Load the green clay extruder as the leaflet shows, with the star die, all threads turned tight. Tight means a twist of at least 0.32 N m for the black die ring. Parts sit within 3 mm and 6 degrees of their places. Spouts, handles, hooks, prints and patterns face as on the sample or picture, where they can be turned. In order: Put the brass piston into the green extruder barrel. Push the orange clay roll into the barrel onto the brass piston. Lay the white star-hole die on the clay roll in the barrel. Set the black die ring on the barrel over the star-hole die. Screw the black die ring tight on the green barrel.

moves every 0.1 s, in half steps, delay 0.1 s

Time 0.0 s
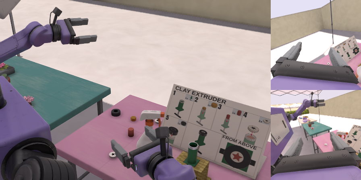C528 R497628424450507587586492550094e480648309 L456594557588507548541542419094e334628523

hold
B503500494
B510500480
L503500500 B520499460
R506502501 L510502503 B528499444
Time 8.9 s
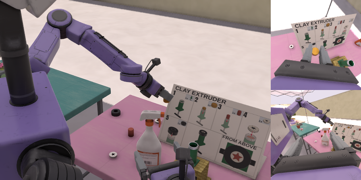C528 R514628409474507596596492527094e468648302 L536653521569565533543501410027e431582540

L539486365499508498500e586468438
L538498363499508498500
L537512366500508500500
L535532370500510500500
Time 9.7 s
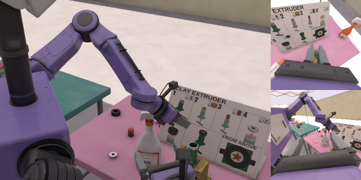C528 R514628409474507596596492527094e468648302 L547661480571565528535501406017e461581518

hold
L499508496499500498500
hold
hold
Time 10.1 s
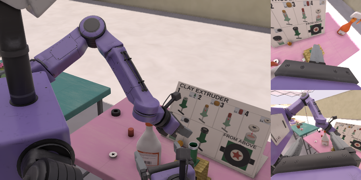C528 R514628409474507596596492527094e468648302 L548665477572564526534500406000e464584516

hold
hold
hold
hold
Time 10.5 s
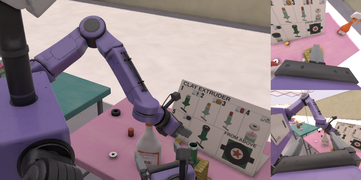C528 R514628409474507596596492527094e468648302 L548665477572564526534500406000e463584517

L508490504500502500539
L519478508
L539456520500506500500
L554442536500510500500
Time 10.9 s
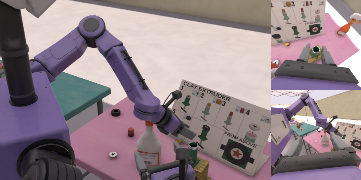C528 R514628409474507596596492527094e468648302 L550662478572564526533500406039e463583517

L562448569500514500500
L558470599499516498500
L548500622499516498500
L537520631500516497500
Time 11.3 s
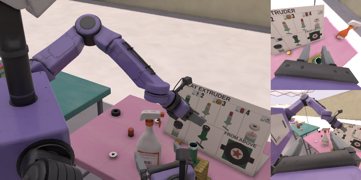C528 R514628408474507596596492526094e468648302 L560656492574564519525500403039e457585525

L527534631500516497500
L519544630502514499500
L509558625500514500500
L500570620500514500500
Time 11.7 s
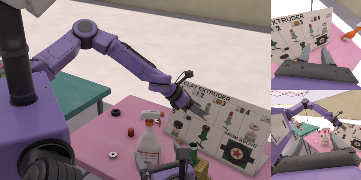C528 R514628409474507596596492526094e468648302 L564664516576564512516500401039e452593535

L486588605499516498500
L472600588500516497500
L457612562500514497500
L445616540502512499500
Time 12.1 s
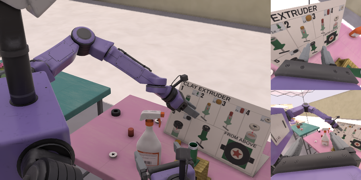C528 R514628409474507596596492527094e468648302 L561678529577563506508500400039e447603542

L442616523500512500500
L444612513500510500500
L452608510500508500500
L463602508500506500500
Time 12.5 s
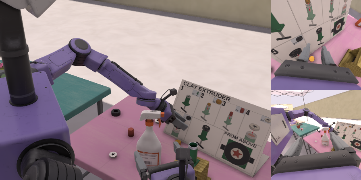C528 R514628409474507596596492527094e468648302 L551700532577563501502500400039e440617547

L478582505
L490560503499504498500
L497534500
hold
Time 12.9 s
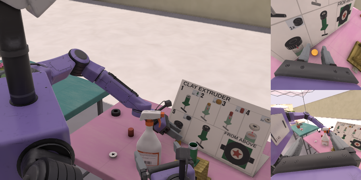C528 R514628409474507596596492527094e468648302 L549710533578563499499500400039e439627547

L499504498500500500500
hold
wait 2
L503508500
L504518499
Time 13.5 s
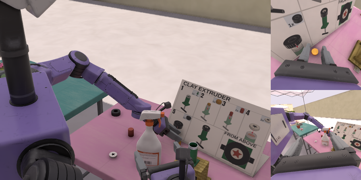C528 R514628409474507596596492527094e468648302 L549710533578563500500500400039e439627547

L504528499
L504528499
L503520500
hold
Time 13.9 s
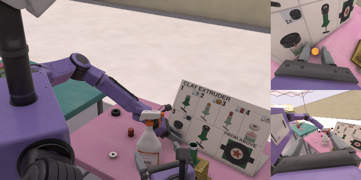C528 R514628409474507596596492527094e468648302 L550714533578563500500500400039e440631545

L500504500
hold
hold
hold
L500500500500500500461
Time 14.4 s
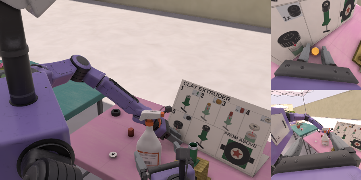C528 R514628409474507596596492527094e468648302 L550715533578563500500500400039e440631545

hold
hold
hold
L500492500
L500480500
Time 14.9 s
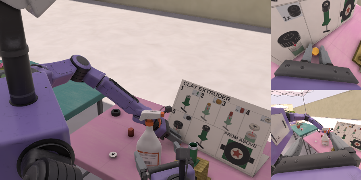C528 R514628409474507596596492527094e468648302 L550714533578563500500500400027e440631545

L502454499
L502424496500498500500
L505394493
L507376492
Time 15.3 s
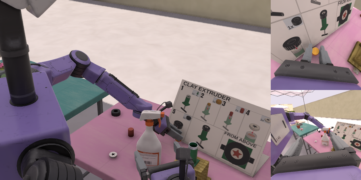C528 R514628409474507596596492527094e468648302 L550704532578563500500500400027e439623547

L508366491500496500500
L509360488
L509360485500494500500
L508358481
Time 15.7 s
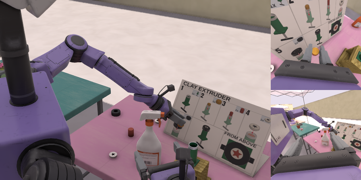C528 R514628409474507596596492527094e468648302 L552679530578563502503500400027e438606547

L508362471501494502500e495392471
L507366457501492502500e495402468
L503380436500486500500e501416466
L498398413500482500500
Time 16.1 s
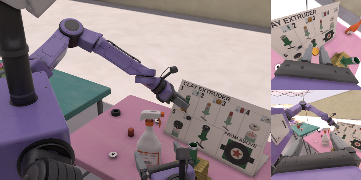C528 R514628409474507596596492527094e468648302 L552658523577563506508500400027e437590542

L494424393500480500500
L490450378500478500500
L487478370500478500500
L486500366500476500500
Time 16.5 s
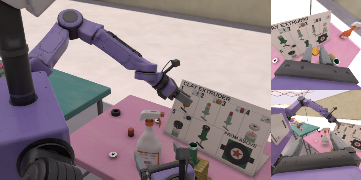C528 R514628409474507596596492527094e468648302 L551650506576563515519500402027e442581535

L486522369500478500500
L488546375500480500500
L492566389500484500500
L494582408500488500500
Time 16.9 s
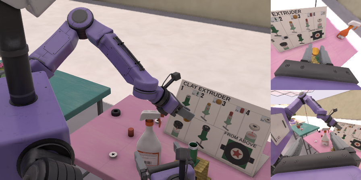C528 R514628409474507596596492527094e468648302 L549656485574563524531500405027e456579522

L496580434
L498566458
L498542481
L498522494
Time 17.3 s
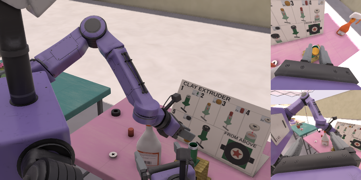C528 R514628409474507596596492527094e468648302 L549668476573563526534500406027e465584514

hold
L500502500500498500500
hold
hold
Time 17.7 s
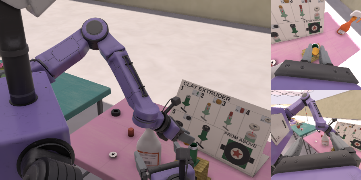C528 R514628409474507596596492527094e468648302 L549669475573563527534500406027e466585514

L511500504
L520500510
L531506514e508510494
L534510514
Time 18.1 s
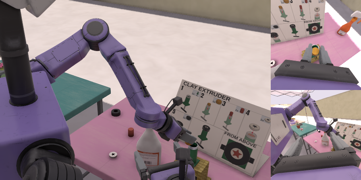C528 R514628409474507596596492527094e468648302 L552669477573563527534500406027e467586514

L527516509
L514518504
L504520502
L500518500
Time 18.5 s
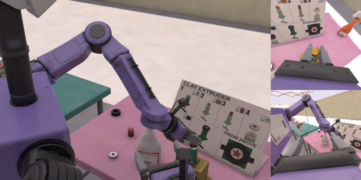C528 R514628409474507596596492527094e468648302 L555672478573563527534500406027e468588513

L500512500
hold
L500504500
hold
hold
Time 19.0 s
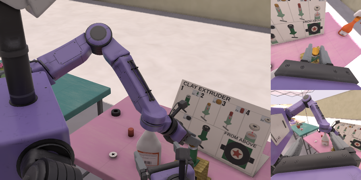C528 R514628409474507596596492527094e468648302 L555673478573563527534500406027e469589513

L500502500500500500513
hold
hold
hold
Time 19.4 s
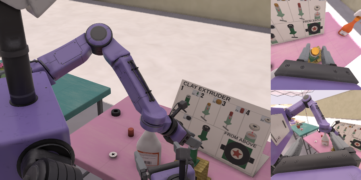C528 R514628409474507596596492527094e468648302 L555674478573563527534500406040e469589513

L500492500
L500480500
L496456508500498500500
L488430517500494500500
L476406534500492500509
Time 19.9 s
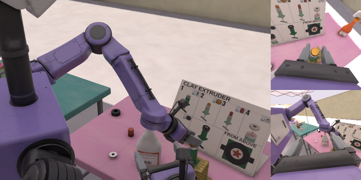C528 R514628409474507596596492527094e468648302 L555670478573563527535500406040e467586514

L466394550500488500500
L454400571498486501500
L444418590498484501500
L435444608498486501500e405464560
